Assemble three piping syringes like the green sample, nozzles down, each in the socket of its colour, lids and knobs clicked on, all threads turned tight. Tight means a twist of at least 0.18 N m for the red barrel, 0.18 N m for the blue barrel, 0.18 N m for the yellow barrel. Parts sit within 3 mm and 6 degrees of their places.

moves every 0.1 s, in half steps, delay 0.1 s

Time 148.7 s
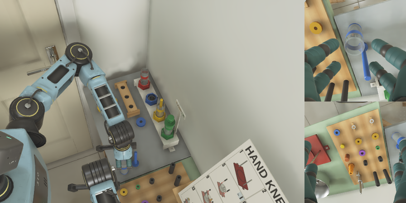C559 R473758317500600500492500600112t519434631i519566631m481566631r481434631e494713244 L485795363500600500488500599041t519529631i519471631m481471631r481529631e444727426

hold
hold
L501522498t500496500i500505500m500505500r500495500e507502496
L501544498e511508493
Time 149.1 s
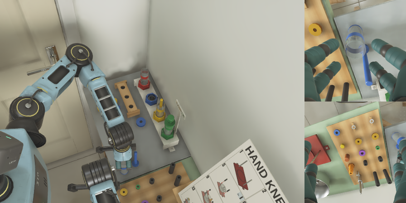C559 R473758317500600500492500600112t519434631i519566631m481566631r481434631e494713244 L485797363500600500488500599041t519529631i519471631m481471631r481529631e444728426

L503556497t500496500r500495500
L501554498t500496500i500505500m500505500r500495500
L498542499t500496500i500505500m500505500r500495500
L499530498t500496500m500505500r500495500
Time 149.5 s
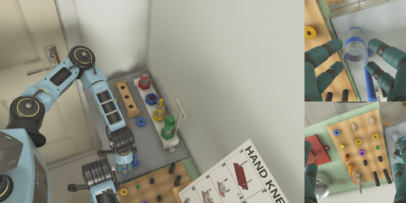C559 R473758317500600500492500600112t519434631i519566631m481566631r481434631e494712244 L486806363500600500488500599031t519524631i519476631m481476631r481523631e446730424

L497518497t500496500i500505500m500505500r500495500
Lt500496500i500504500m500505500r500495500
Lt500496500i500504500m500505500r500495500
L498500499t500496500i500504500m500505500r500495500
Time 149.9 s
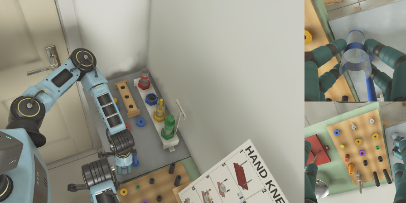C559 R473758317500600500492500600112t519434631i519566631m481566631r481434631e494712244 L486810363500600500488500599021t519519631i519482631m481482631r481518631e446731424

Lt500496500i500499500m500505500r500499500
L498498499t499500500i500501500m500501500r500497499
L498488499t500497499i500508498m500507498r500492497
L498472499t500494497i500514495m500512495r500486494
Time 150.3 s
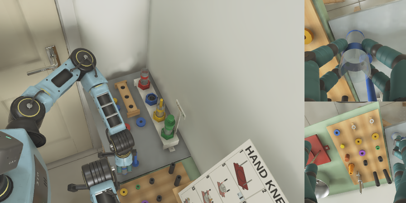C559 R473758317500600500492500600112t519434631i519566631m481566631r481434631e494712244 L486810363500600500488500599018t519516631i519482631m481484632r481516632e446731424

L498446499500498500500t500491497i500515494m500515494r500485494
L500420500t500492497
L501396504502498501500
L503382511502496501500
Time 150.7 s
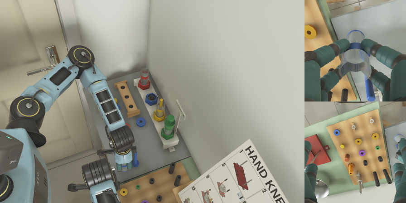C559 R473758317500600500492500600112t519434631i519566631m481566631r481434631e494712244 L486802363500600499487501599014t519515630i519485631m481487631r481514631e444729425

L506376521500494500500m500512495
L510378530500492500500
L517390549500486500500
L524408568501478502500
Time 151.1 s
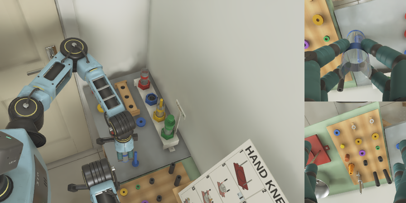C559 R473758317500600500492500600112t519434631i519566631m481566631r481434631e494712244 L487781367501600500484501599014t519515630i519485631m481487631r481514631e441722428

L533442591501466502500
L539472608500456500500
L540496617500448500500
L541504621502444501500
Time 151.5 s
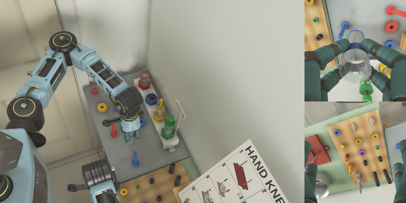C559 R473758317500600500492500600112t519434631i519566631m481566631r481434631e494712244 L492770381500600499466501594014t519515630i519485631m481487631r481514631e433718431

L541510621502440501500
L541514621502440499500
L541520619502440499500
L541524619502440499500
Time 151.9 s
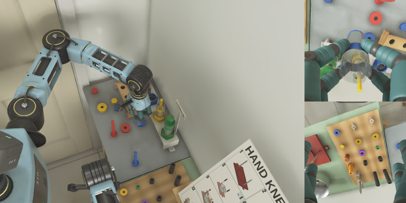C559 R473758317500600500492500600112t519434631i519566631m481566631r481434631e494712244 L499771402500600499436501577014t519515630i519485631m481487631r481514631e429718432

L541530619502444499500e518502497
L540536617502448499500e526502495
L538544610502454499500
L535550600502462499500
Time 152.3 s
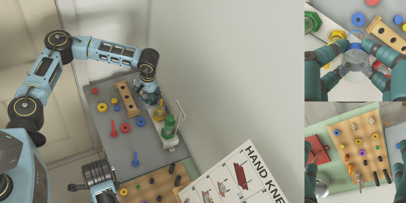C559 R473758317500600500492500600112t519434631i519566631m481566631r481434631e494712244 L507776423500600499414500551014t519515630i519485631m481487631r481514631e431718431

L528554581503472497500
L521556563505482497500
L511550539504490499500
L506538521502494499500
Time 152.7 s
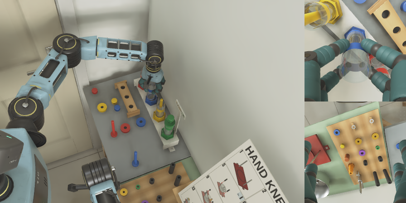C559 R473758317500600500492500600112t519434631i519566631m481566631r481434631e494712244 L512786439500600499406500534014t519515630i519485631m481487631r481514631e437721429

L502524507
hold
L498502499502500499500
hold
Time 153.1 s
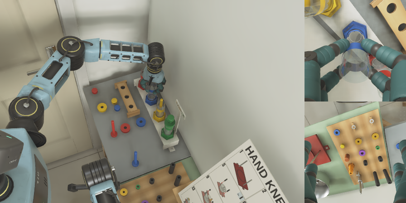C559 R473758317500600500492500600112t519434631i519566631m481566631r481434631e494712244 L513791442500600499405500531014t519515630i519485631m481487631r481514631e439722429

hold
hold
hold
L496500499
L496504499
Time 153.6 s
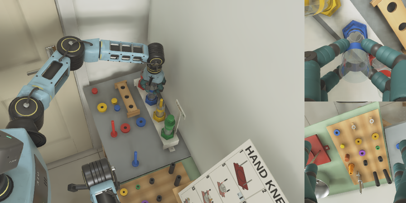C559 R473758317500600500492500600112t519434631i519566631m481566631r481434631e494712244 L513791442500600500405500532014t519515630i519485631m481487631r481514631e438722429

L498508499
L498510499
L499510498
L499510498
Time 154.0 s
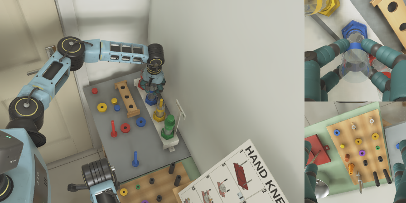C559 R473758317500600500492500600112t519434631i519566631m481566631r481434631e494712244 L513793442500600500405500531014t519515630i519485630m481487631r481514631e439723429

L499510498
L497508497
L497506497
hold
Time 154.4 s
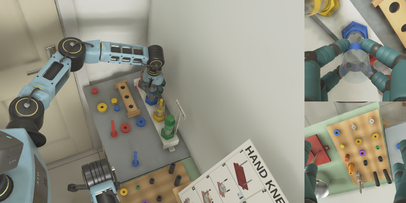C559 R473758317500600500492500600112t519434631i519566631m481566631r481434631e494712244 L513795442500600500405500531013t519515630i519485630m481487631r481514631e439723428

L498498499
hold
hold
hold
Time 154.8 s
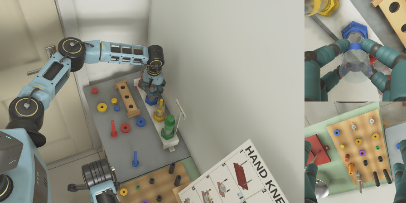C559 R473758317500600500492500600112t519434631i519566631m481566631r481434631e494713244 L513795442500600500405500532013t519515630i519485630m481487630r481514631e439723428

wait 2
L497498497500544500500
L497500495500588500500t499491497i501517493m501515493r501483493
L497500495502618501500t499492497i501515494m501514494r501485494
L499500498502626501500t499491497i501517493m501515493r501483493
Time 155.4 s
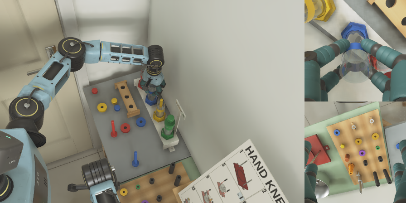C559 R473758317500600500492500600112t519434631i519566631m481566631r481434631e494712244 L513795442500600500414500552013t519515630i519485630m481487630r481514631e439723428

L499500498502628501500t499490496i501518492m501516492r501482492
L498500499502628501500i501518492m501516492r501482492
L498500499502628501500i501518492m501516492
L496500499502628501500
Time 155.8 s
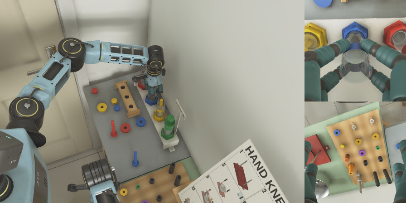C559 R473758317500600500492500600112t519434631i519566631m481566631r481434631e494712244 L513795442500600500474500597013t519514630i519486630m481488630r481513631e439724428

L497500497500630500500
L499500498500630500500
L498500499502630501500
L498500499502628501500e507494498
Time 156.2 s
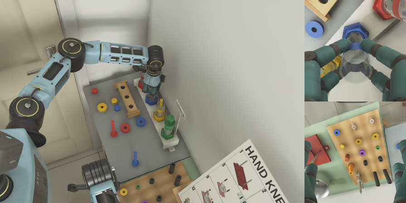C559 R473758317500600500492500600112t519434631i519566631m481566631r481434631e494712244 L513795442500600500550500586013t519514630i519486630m481488630r481513631e439724428

L499500498502628501500
L499500498502628501500
L498500499500630500500
L498500499500622500500
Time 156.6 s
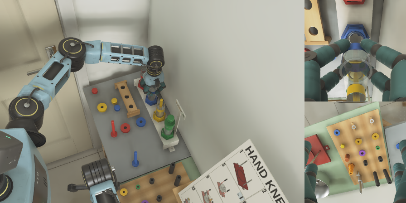C559 R473758317500600500492500600112t519434631i519566631m481566631r481434631e494712244 L513795442500600500597500526013t519514630i519486630m481488630r481513631e439723428

L498498499500586500500
hold
L499498498501514498500
hold
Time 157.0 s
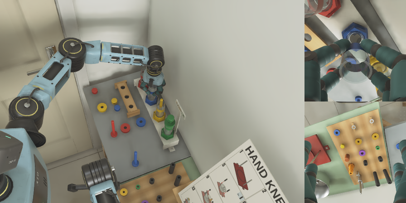C559 R473758317500600500492500600112t519434631i519566631m481566631r481434631e494712244 L513795442500600500596500470013t519514630i519486630m481488630r481513631e439724428

hold
Lt500492497i501513494m501512495r501487494
L498500499500498500500t500497499i500505498m500504498r500495498
Lt500501500i500499500m500499500r500501500
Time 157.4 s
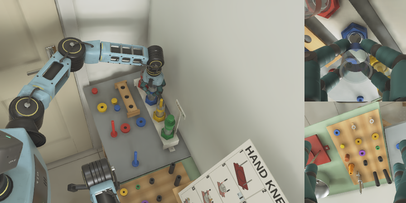C559 R473758317500600500492500600112t519434631i519566631m481566631r481434631e494712244 L513795442500600500595499469013t519514630i519485630m481488630r481514631e439724428

L498500499502490501500t500503500i500497500m500497500r500503500
L498500499500454500500t500504500i500497500m500497500r500503500
L498500499500412500500
L499498498500382500500r500502500
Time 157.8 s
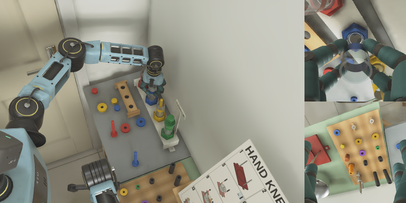C559 R473758317500600500492500600112t519434631i519566631m481566631r481434631e494712244 L513795442500600500599500485020t519518630i519482630m481484630r481517631e439724428

L497498497500370500500
L497496497500366500500t500499500
L497498497500366500500
L499498498500366500500
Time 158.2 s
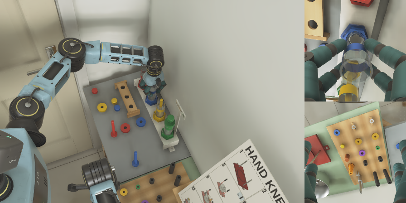C559 R473758317500600500492500600112t519434631i519566631m481566631r481434631e494712244 L513795442500600500581500559021t519519630i519481630m481483630r481518631e439724428

L499498498501368498500
L499498498501368498500e506496500
L499498498499368498500
L498496499498366499500
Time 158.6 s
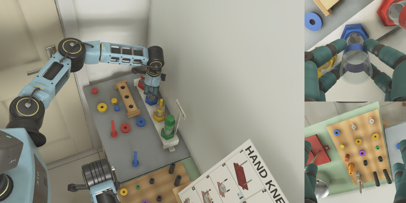C559 R473758317500600500492500600112t519434631i519566631m481566631r481434631e494712244 L513795442500600501513499599021t519518630i519481630m481483630r481518631e439724428

L496496499498366499500
L497498497498366499500
L497498497498366499500
L499498498500368500500
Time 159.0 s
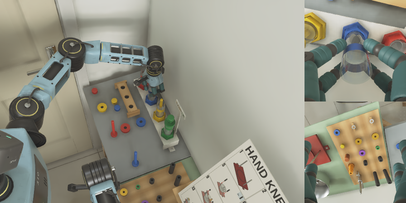C559 R473758317500600500492500600112t519434631i519566631m481566631r481434631e494712244 L513795442500600500437500578021t519518630i519481630m481483630r481518631e439724428

L499498498500374500500
L499498498500412500500
hold
hold
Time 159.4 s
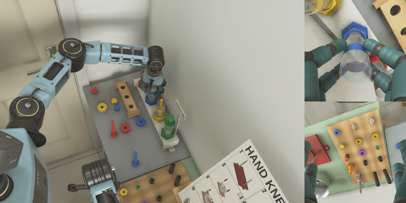C559 R473758317500600500492500600112t519434631i519566631m481566631r481434631e494712244 L513795442500600500403500523021t519518630i519481630m481483630r481518631e439724428

L496498499501496498500
hold
hold
L499498498
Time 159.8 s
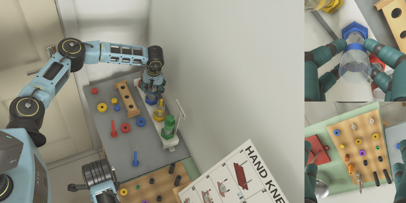C559 R473758317500600500492500600112t519434631i519566631m481566631r481434631e494712244 L513795442500600500402500519021t519518630i519481630m481483630r481518631e439724428

Lt499497501i500504501m500503501r500496501
L499498498500502500500
Lt499497500r500495500
L499498498500502500500t500499499i500502499m500501499r500498499
L499498498500510500500t500495498i500509496m500508497r500491496
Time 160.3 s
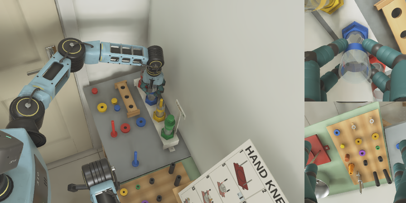C559 R473758317500600500492500600112t519434631i519566631m481566631r481434631e494712244 L513795442500600500402500520017t518516631i519483632m481484631r481516632e439724428

L499498498500548500500t500490496i500516493m500516493r500484493
L497498497500590500500t500488495i500519491m500519491r500481491
L497498497502618501500i500518492m500518492e504494499
L497496497502628501500m500516493
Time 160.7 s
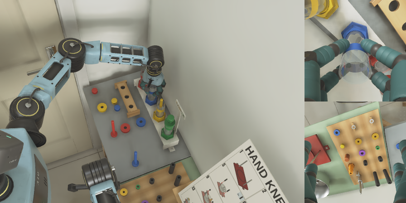C559 R473758317500600500492500600112t519434631i519566631m481566631r481434631e494712244 L513796442500600500410500543013t519514630i519485630m481487630r481514630e439724428

L499496498502632501500
L499496498502634501500
L499498498502634501500
L496498499502634501500
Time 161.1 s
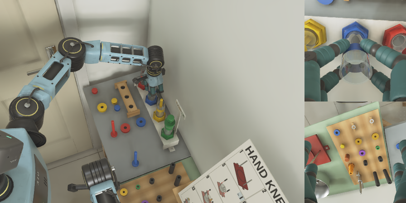C559 R473758317500600500492500600112t519434631i519566631m481566631r481434631e494712244 L513795442500600500467500595013t519514630i519485630m481487630r481513630e439724428

L496498499502634501500
L496498499502632501500
L499498498502632501500
L499498498502634501500
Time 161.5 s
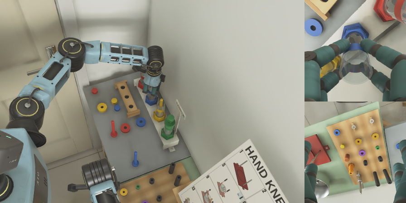C559 R473758317500600500492500600112t519434631i519566631m481566631r481434631e494712244 L513795442500600500546500589013t519514630i519485630m481487630r481513630e439724428

L499498498502634501500
L498498499502634501500
L498498499502634501500
L498498499502626501500e502492499
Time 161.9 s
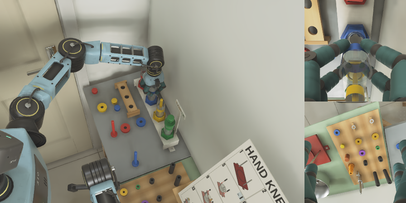C559 R473758317500600500492500600112t519434631i519566631m481566631r481434631e494712244 L513796442500600500596500528013t519514630i519485630m481487630r481513630e439724428

L499498498500588500500
hold
L499498498500514500500
Lt499494498i500512495m500510496r500489495
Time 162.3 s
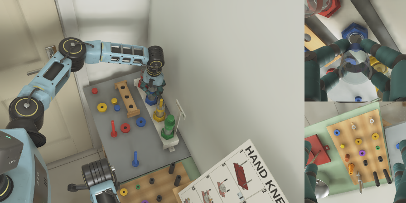C559 R473758317500600500492500600112t519434631i519566631m481566631r481434631e494713244 L513796442500600500596500471013t519514630i519485630m481487630r481513630e439723428

hold
Lt499495499i500509497m500507498r500491497
L496498499t500498499i500503499m500503499r500496499
Lt500500499i500499500m500499500r500501500
L496498499500498500500t500503500i500497500m500497500r500502500
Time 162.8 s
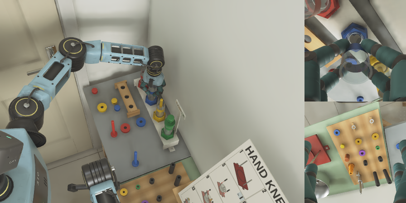C559 R473758317500600500492500600112t519434631i519566631m481566631r481434631e494713244 L513796442500600500595500470014t519515630i519485630m481487630r481514631e440723428

L499498498500490500500t500503500r500502500
L499498498501452498500
L499498498501412498500m500499500
L499498498500382500500
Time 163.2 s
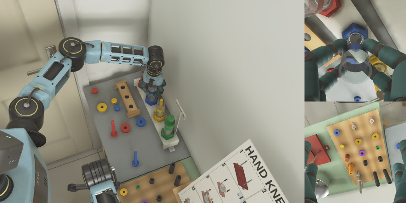C559 R473758317500600500492500600112t519434631i519566631m481566631r481434631e494713244 L513796442500600500598500479020t519518630i519482631m481484630r481517631e439723428

L499496498500372500500
L499498498500368500500
L497498497500366500500t500499500
L497498497500366500500
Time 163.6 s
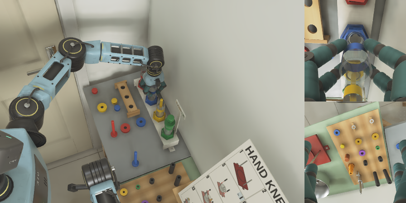C559 R473758317500600500492500600112t519434631i519566631m481566631r481434631e494713244 L513796442500600500587500550021t519518630i519482631m481483630r481517631e439724428

L497498497500366500500
L499498498498368499500
L499498498498368499500
L498498499500368500500
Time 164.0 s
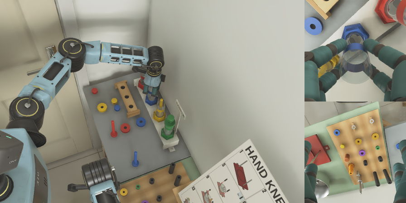C559 R473758317500600500492500600112t519434631i519566631m481566631r481434631e494713244 L513796442500600500523500597020t519518630i519482631m481483630r481517631e439724428

L498498499500366500500
L499498498500366500500e507496498
L497498497501366498500
L497496497501366498500
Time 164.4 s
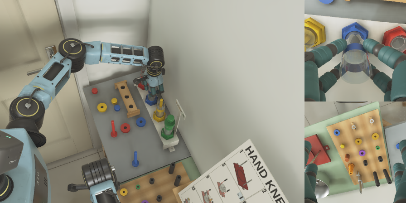C559 R473758317500600500492500600112t519434631i519566631m481566631r481434631e494713244 L513796442500600500446500584020t519518630i519482631m481483630r481517631e439724428

L496496499499374498500
L498498499498412499500
hold
L499498498500486500500
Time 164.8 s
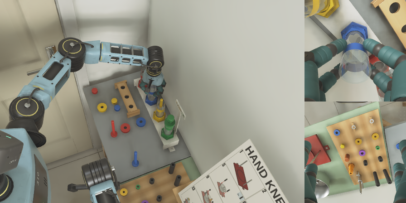C559 R473758317500600500492500600112t519434631i519566631m481566631r481434631e494712244 L513796442500600500403500526020t519518630i519482631m481483630r481517631e439724428

hold
hold
Lt499497501i500504501m500503501r500496501
L499498498500502500500
Lt500496500i500499500m500503500r500495500
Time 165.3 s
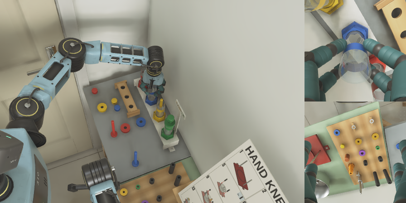C559 R473758317500600500492500600112t519434631i519566631m481566631r481434631e494712244 L513796442500600500402500520019t519517630i519482631m481483630r481516631e439724428

L499498498500510500500t500498499i500505498m500504498r500496498
L499498498500546500500t500494497i500513495m500511495r500489495
L499498498500588500500t500493497i500516494m500514494r500487494
L497498497500618500500t500492497r500487494
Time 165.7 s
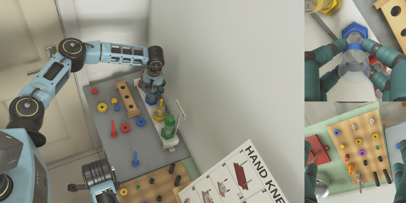C559 R473758317500600500492500600112t519434631i519566631m481566631r481434631e494712244 L513796442500600500404500529016t519515631i519483631m481485630r481514631e439724428

L497498497502630501500t500491497i500516494m500513495r500485494
L497498497502634501500t499490496i500517493m500515494r500483493
L497498497502634501500i500518492m500515493r500483492
L498498499500634500500
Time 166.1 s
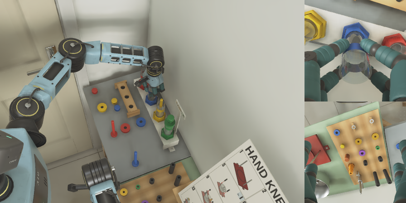C559 R473758317500600500492500600112t519434631i519566631m481566631r481434631e494712244 L513796442500600500449500586013t519514630i519485631m481487630r481513631e439724428

L498498499500632500500e502494499
L499498498500632500500
L497498497502632501500
L497498497502634501500
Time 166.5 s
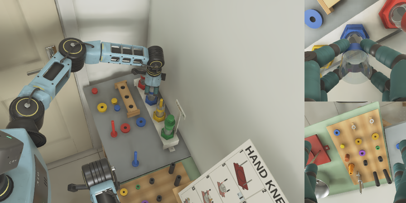C559 R473758317500600500492500600112t519434631i519566631m481566631r481434631e494713244 L513796442500600500527500596013t519514630i519485630m481487630r481513630e439724428

L498498499502634501500
L498498499500634500500
L498498499500634500500
L497498497500634500500
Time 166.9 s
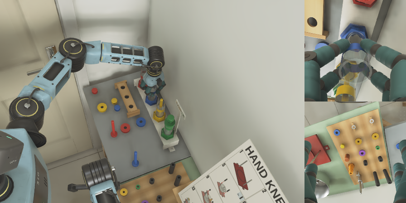C559 R473758317500600500492500600112t519434631i519566631m481566631r481434631e494713244 L513796442500600500588500547013t519514630i519485630m481487630r481513630e440724428

L497498497502626499500
L497498497502588499500
hold
L498498499500514500500
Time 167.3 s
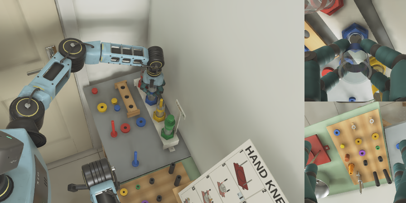C559 R473758317500600500492500600112t519434631i519566631m481566631r481434631e494713244 L513796442500600500597500475013t519514630i519485630m481487630r481513630e439724428

L498496499500504500500t500494498i500512496m500509497r500489496
hold
Li500512495r500489495
L499498498t499496498i500510496m500507497r500491496
